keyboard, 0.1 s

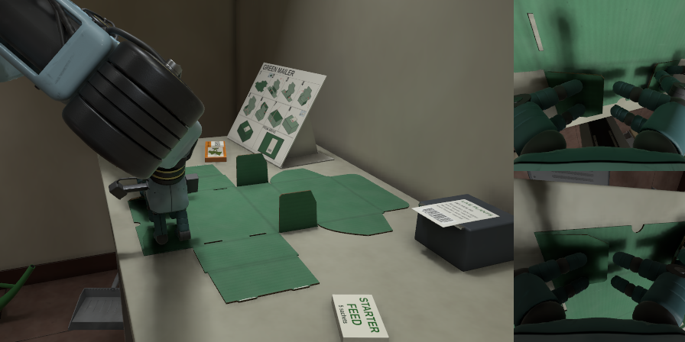R -162 384 760, -12 94 32, -34 -34 88, 28, tips 19 -22 108, 19 23 109, -19 23 109, -19 -22 108. L -202 366 869, 10 95 -29, 34 -31 -89, 34, tips 19 23 109, 19 -28 112, -19 -27 112, -19 23 109. Base. Camera 391, 0 33 94, 100 -1 0

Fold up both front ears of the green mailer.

R> z3 thumb 0 -1 1 L> f1 x3 index 0 2 -1 middle 0 3 -1
